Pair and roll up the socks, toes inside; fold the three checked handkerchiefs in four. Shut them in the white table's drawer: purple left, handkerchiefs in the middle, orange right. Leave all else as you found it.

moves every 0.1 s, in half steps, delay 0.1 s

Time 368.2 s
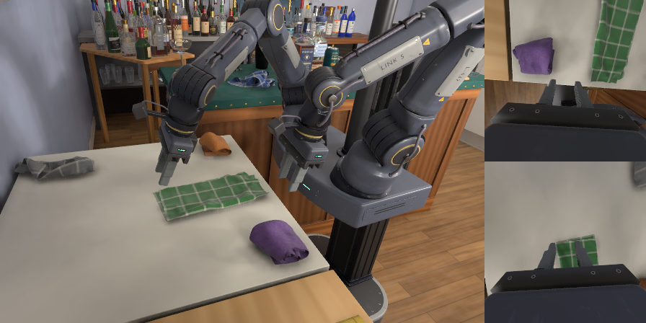C530 R455600408464593498464488592037e514516474 L531598398481598506462486591037e609499397

R478480539493498502500 L504478474492500499500
R489492520 L504490489
R498498506 L501496496497500501500
hold
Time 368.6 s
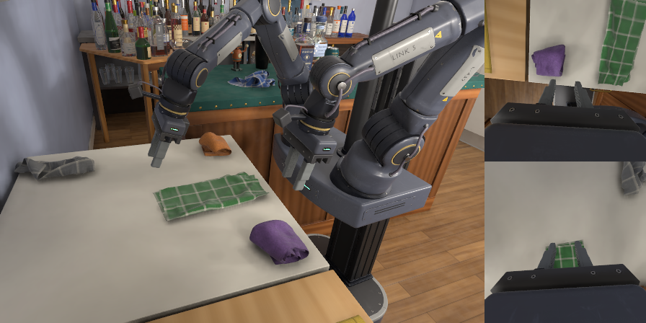C530 R451597415463593493462492592037e513513480 L532595393481598502461491592037e612499398

hold
R488498517497502501500
R471498535495502503500
R457498553494502504500
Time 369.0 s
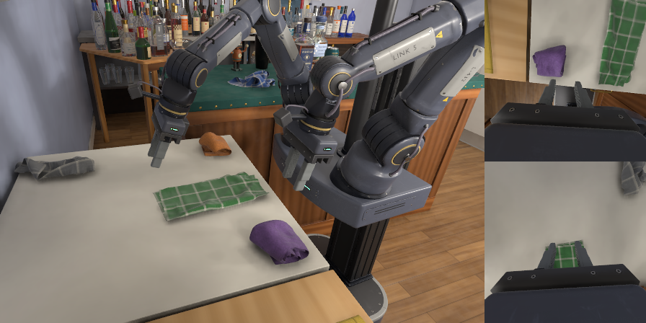C530 R449597417462592493463492593037e512513482 L532595393480598501461491592037e612499398

R447500562494502506500
R442500565494502506500
R440500566492504506500
R440502564492504506500
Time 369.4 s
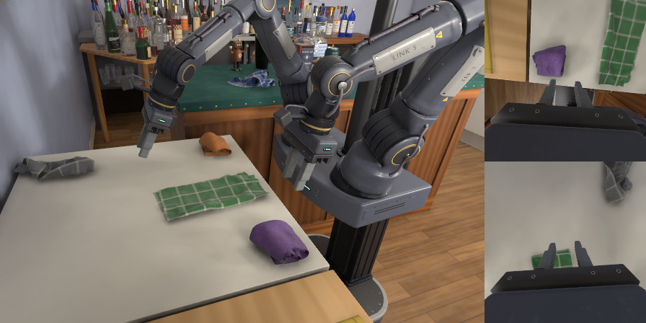C530 R437597430458590489465495594037e509511491 L532595393480598501461491592037e612499398

R438502564493502508500
R439502562493502508500
R438502559494504506500
R436506559494504506500
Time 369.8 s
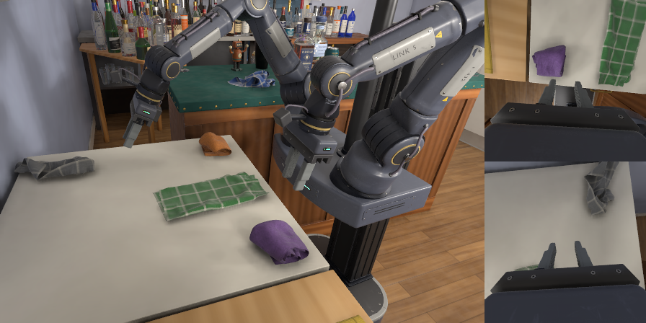C530 R424598443454587485467499594037e504512499 L532595393480598501461491592037e612499398

R436510559496504507500
R437516557497504508500
R435520554499504510500
R433526554499504510500
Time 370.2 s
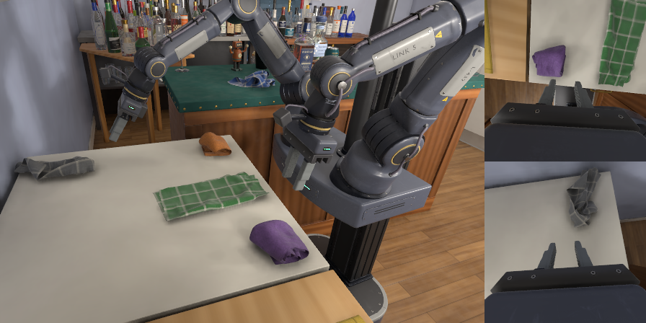C530 R410601455449584484470500595037e498517503 L531595393480598501461491592037e612499398

R437526550497504508500
R451520540498504506500
R468512527499502504500
R485506514
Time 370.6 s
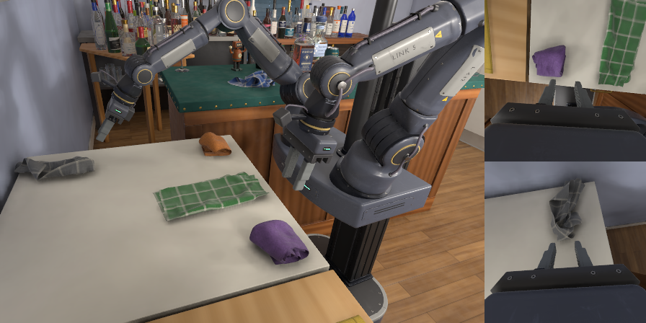C530 R397606465444581484473500596037e492522506 L531595393480598501461491592037e612499398

R497502503499500502500
hold
R502496501
R499498502500500500503
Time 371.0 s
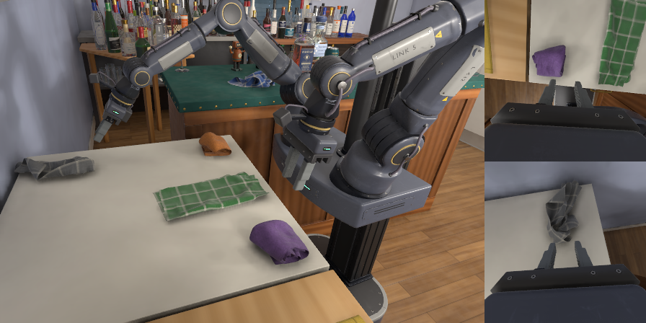C530 R396607466443581484473500596037e491523506 L532595393480598501461491592037e612499398

R496508501
R492520499501496498504
R484532497501494498500
R480540496501494496500
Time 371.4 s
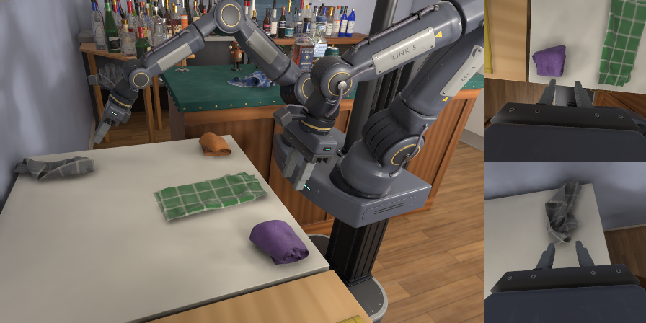C530 R395609466444581484472500596041e490525506 L532595393480598501461491592037e612499398

R480546496501492496500
R482544496501492498500
R484544497
R485544495
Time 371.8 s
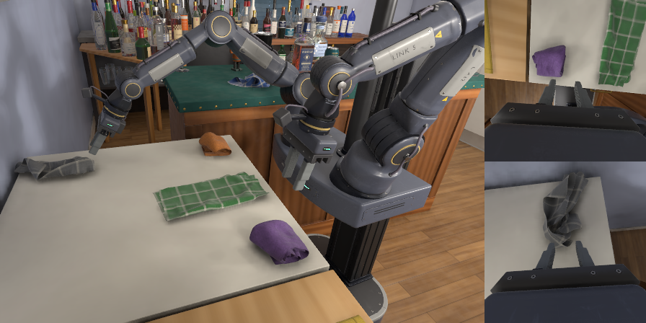C530 R390620465447583481466500594041e482535506 L531595393480598501461491592037e612499398

R489534494500500500500
R494522498
R498510499
hold
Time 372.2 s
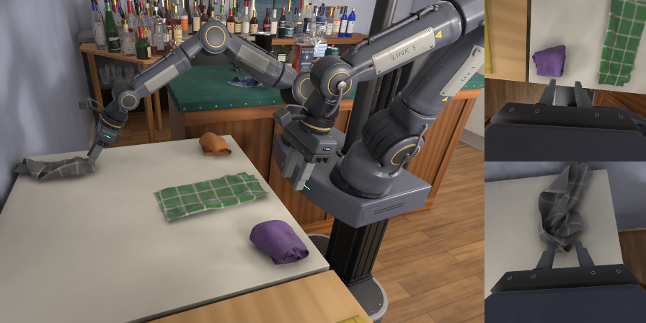C530 R387627464447583481466500594041e480540505 L531595393480598501461491592037e612499398

hold
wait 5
R502500501
R502504501
R502508501
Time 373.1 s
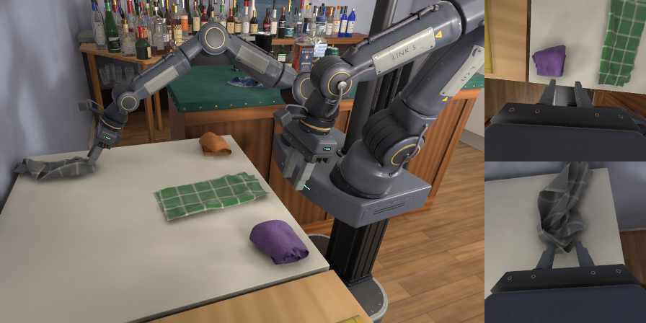C530 R387627463447583481466500594041e480540505 L531595393480598501461491592037e612499398

R502510501
R502508501
R502508501
R502508501
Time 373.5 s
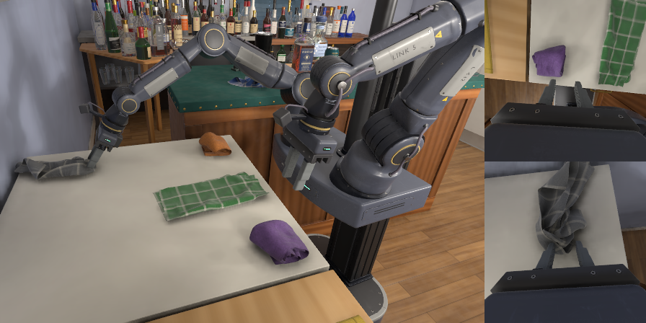C530 R387629463447583481466500594041e479541504 L531595393480598501461491592037e612499398

R502506501
hold
hold
R502500501500500500494
hold
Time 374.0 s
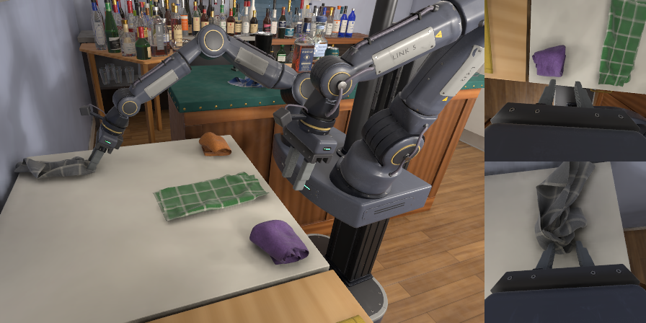C530 R387631463447583481466500594041e479542504 L531595393480598501461491592037e612499398

hold
hold
hold
hold
R500498500500500500490
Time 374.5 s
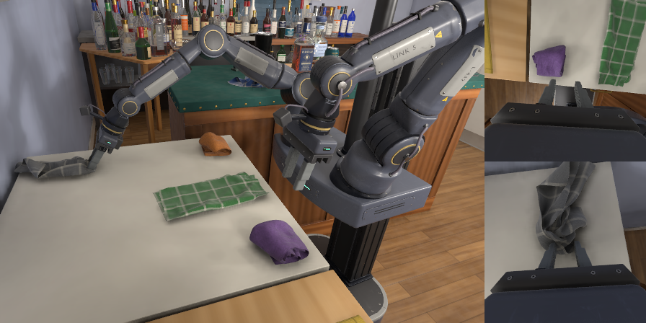C530 R387631463447583481466500594035e479542504 L531595393480598501461491592037e612499398

R500498500500500500490
R501500503500500500503
hold
hold
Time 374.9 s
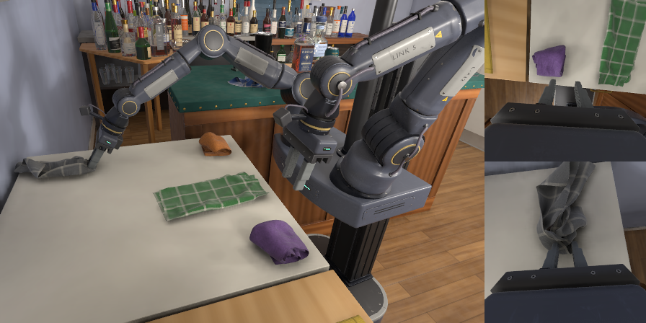C530 R387631464447583481466500594025e479542504 L531595393480598501461491592037e612499398

R500498500500500500495
hold
hold
hold
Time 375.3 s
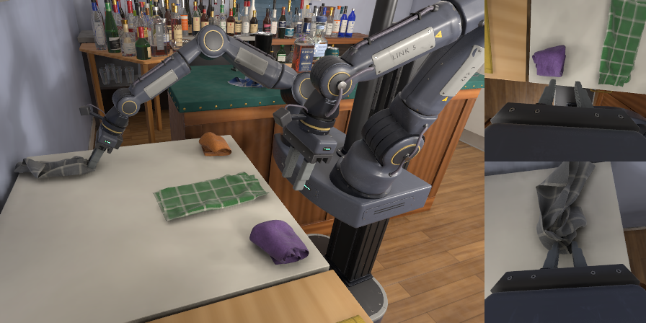C530 R387631463448583481466500594020e479542504 L531595393480598501461491592037e612499398

R502500501500500500491
hold
hold
hold
R502500501500500500497
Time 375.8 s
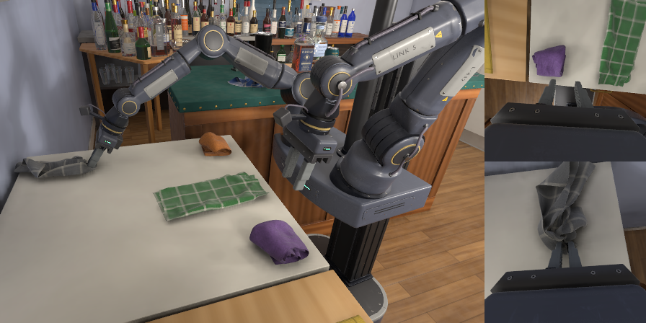C530 R387631463448583481466500594011e479542504 L531595393480598501461491592037e612499398

R502500501500500500504
R502500501500500500490
hold
hold
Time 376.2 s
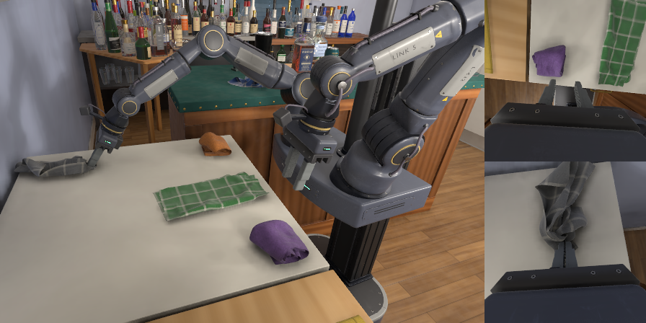C530 R387631464447583481466500594002e479542504 L531595393480598501461491592037e612499398

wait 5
R502488501
R503476499
R505462497
R507454498
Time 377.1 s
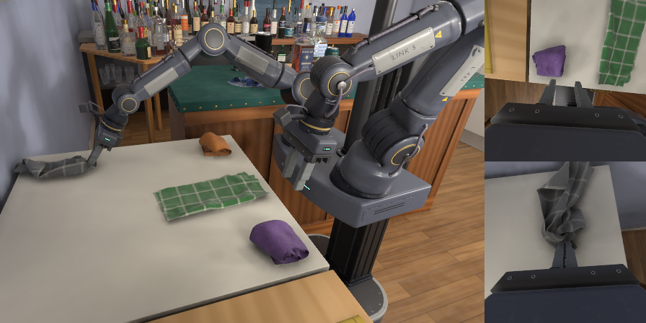C530 R388627463448583481466500594002e480539505 L531595393480598501461491592037e612499398

R506446500499500502500
R507444498
R509428497498500506500
R512416496497498508500
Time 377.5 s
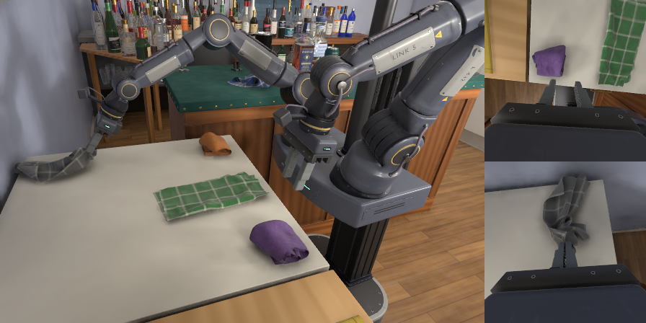C530 R389614463446582480466500594002e484532506 L531595393480598501461491592037e612499398

R514410496497498508500
R515412494497500508500e531460515
R517412493497500508500
R517412493497498508500
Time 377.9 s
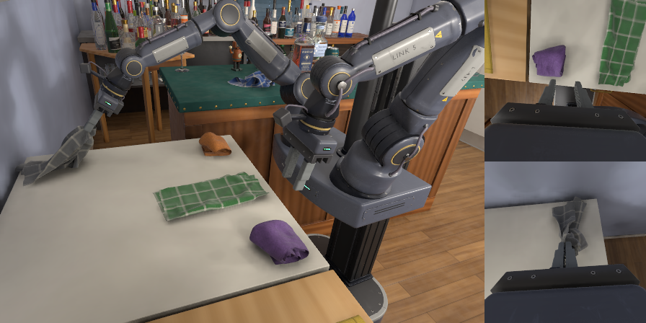C530 R392595461441578478466500594002e492522509 L531595393480598501461491592037e612499398

R519414494497498508500
R519416494497500508500
R523414495497498508500
R527412496498498506500
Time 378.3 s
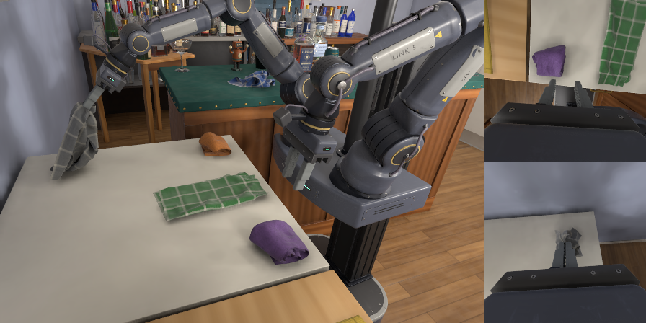C530 R396577460437574476464500593002e499515512 L531595393480598501461491592037e612499398

R532414498496498505500
R536418499496498507500
R540422501497496508500
R541422503497496508500
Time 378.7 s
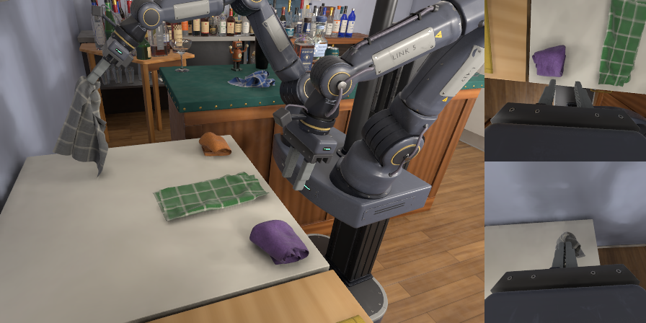C530 R402561460435571474463500593002e506509515 L531595393480598501461491592037e612499398

R546424503497498508500
R549426506498498506500
R551426505498498506500
R551432505498498506500
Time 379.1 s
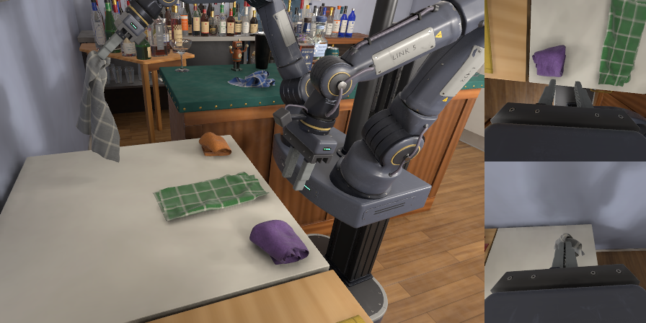C530 R413543460431567471461500592002e519502522 L531595393480598501461491592037e612499398

R542448506498498506500
R530464504
R516482501
hold
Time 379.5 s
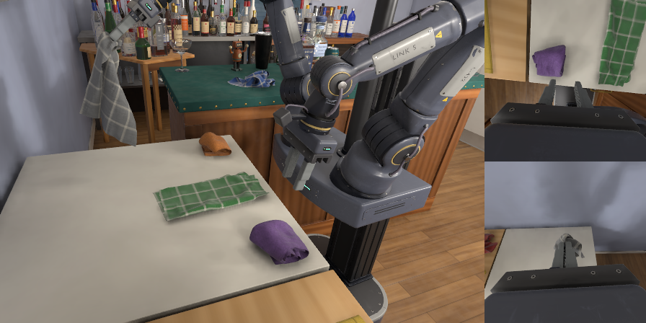C530 R420534461430565470460500592002e524500525 L532595393480598501461491592037e612499398

R501498503
hold
hold
hold
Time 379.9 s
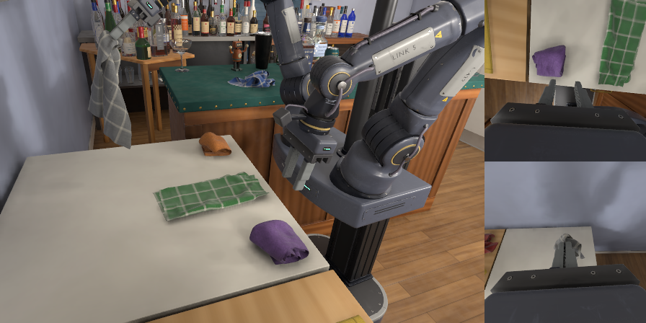C530 R420534461430565470460500592002e524500525 L531595393480598501461491592037e612499398

hold
hold
hold
hold
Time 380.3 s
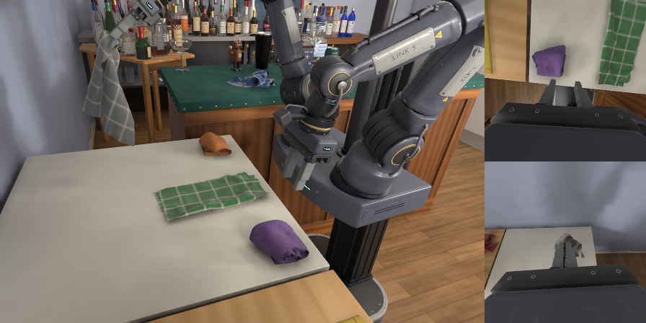C530 R420534461430565470460500592002e524500525 L531595393480598501461491592037e612499398

hold
hold
hold
hold
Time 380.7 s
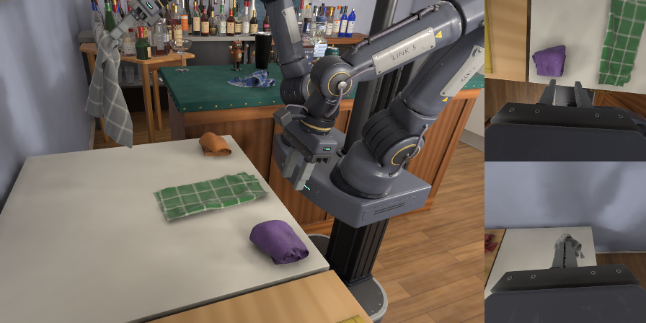C530 R420534461430565470460500592002e524500525 L531595393480598501461491592037e612499398

hold
hold
hold
hold
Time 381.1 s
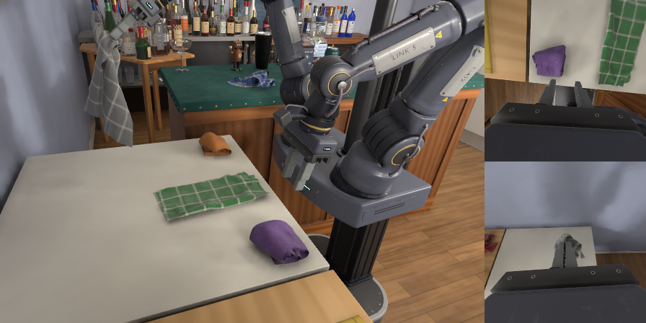C530 R420534461430565470460500592002e524500525 L531595393480598501461491592037e612499398

hold
hold
hold
hold
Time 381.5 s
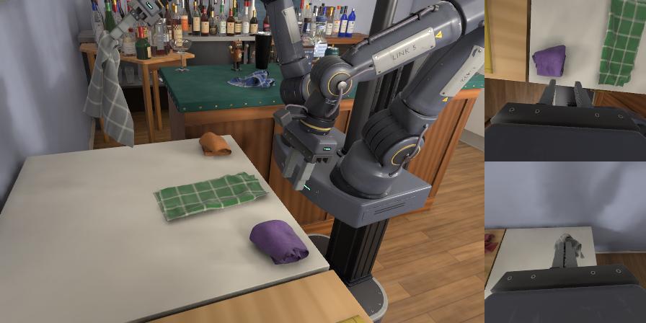C530 R420534461430565470460500592002e524500525 L531595393480598501461491592037e612499398

hold
hold
hold
hold
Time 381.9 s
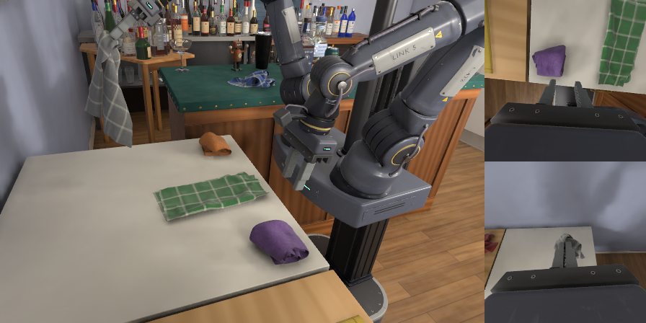C530 R420534461430565470460500592002e524500525 L531595393480598501461491592037e612499398

hold
hold
hold
hold
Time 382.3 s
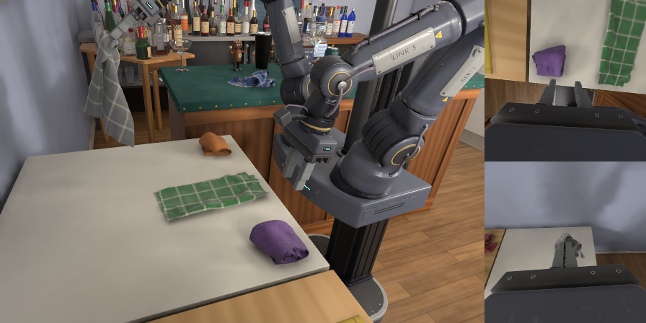C530 R420534461430565470460500592002e524500525 L531595393480598501461491592037e612499398

hold
hold
hold
hold
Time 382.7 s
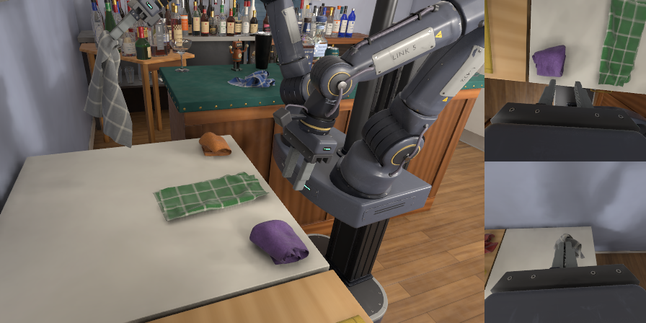C530 R420534461430565470460500592002e524500525 L531595393480598501461491592037e612499398

hold
hold
hold
hold
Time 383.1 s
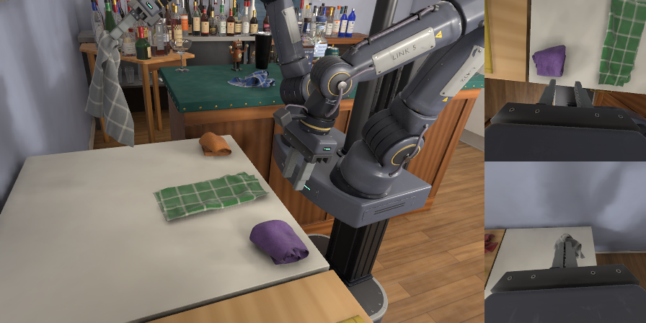C530 R420534461430565470460500592002e524500525 L531595393480598501461491592037e612499398

hold
hold
hold
hold
hold
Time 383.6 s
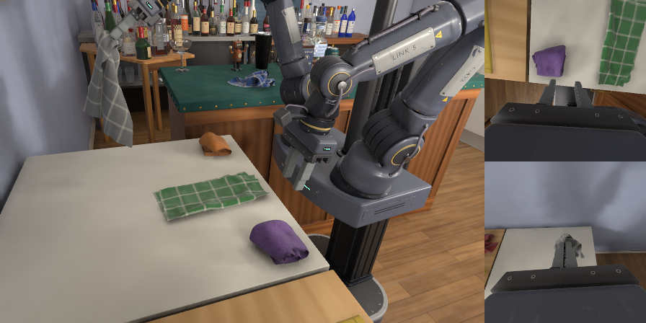C530 R420534461430565470460500592002e524500525 L531595393480598501461491592037e612499398

hold
hold
hold
R516502503
R533506509501498498500
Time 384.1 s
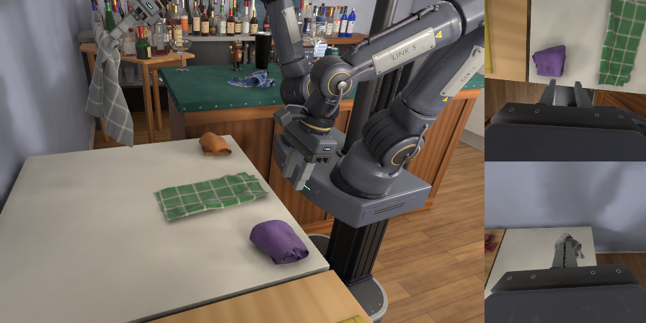C530 R420535461430565470460500592002e524500525 L531595393480598501461491592037e612499398

R550510515502498494500
R560514516503500492500
R564516517503500492500
R565516520503500492500
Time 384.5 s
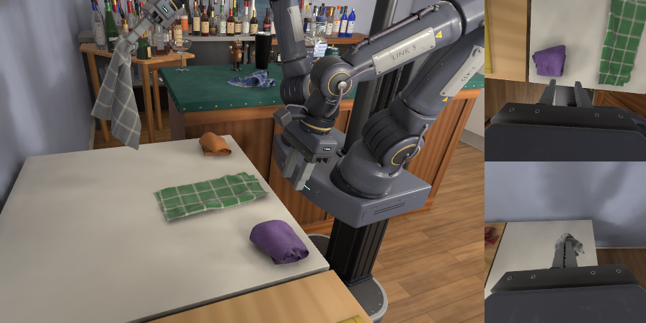C530 R431537464433568470460500592002e530499530 L532595393480598501461491592037e612499398

R564516522503500492500
R564516522505500491500
R564516522505500491500
R564518522503500491500
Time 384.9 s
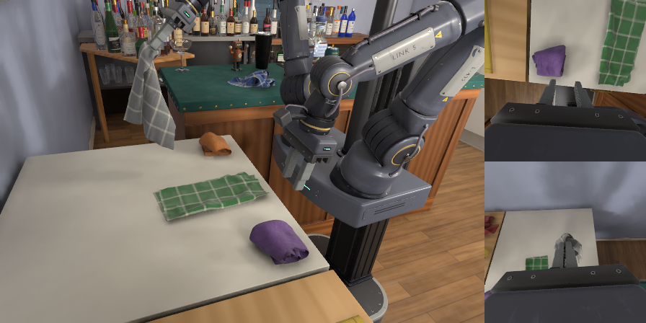C530 R446542469437573473460500592002e540499539 L531595393480598501461491592037e611499398

R562518523503500492500
R562518523503500491500
R563518525505500491500
R563520525505500491500
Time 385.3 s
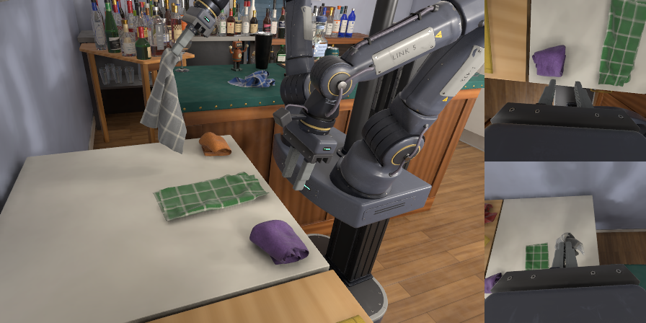C530 R459546474442577474460500592002e547500546 L531595393480598501461491592037e611499398

R563520525503500491500
R559518524503500491500
R548516520503500492500
R533510513502500494500
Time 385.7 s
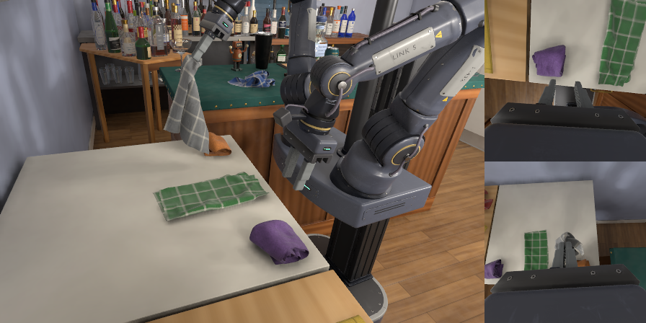C530 R470549478446581476460500592002e553502551 L532595393480598501461491592037e611499398

R517504506
R506500502
hold
hold
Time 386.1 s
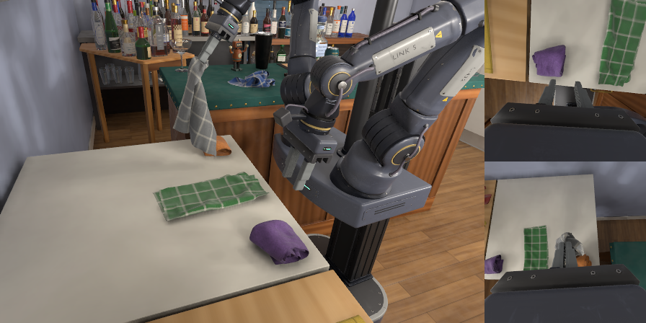C530 R473551480447582477460500592002e555503553 L532595393480598501461491592037e612499398

hold
hold
R502500501
hold
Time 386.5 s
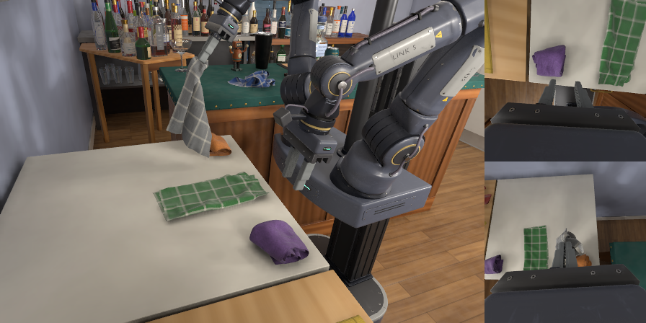C530 R473551480447582477460500592002e555503553 L532595393480598501461491592037e612499398

hold
hold
hold
hold
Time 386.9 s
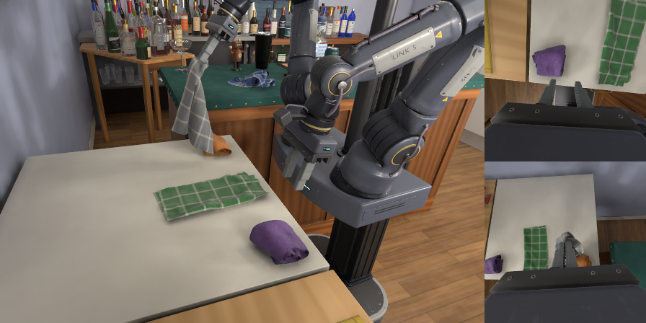C530 R473551480447582477460500592002e555503553 L532595393480598501461491592037e612499398

hold
hold
hold
hold
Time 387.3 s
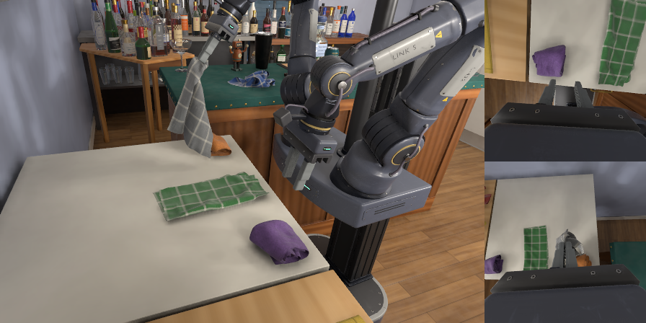C530 R473551480447582477460500592002e555503553 L532595393480598501461491592037e612499398

hold
hold
hold
hold
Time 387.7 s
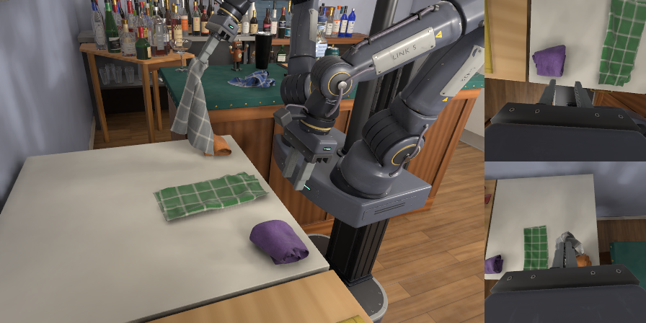C530 R473551480447582477460500592002e555503553 L532595393480598501461491592037e612499398

hold
hold
hold
hold
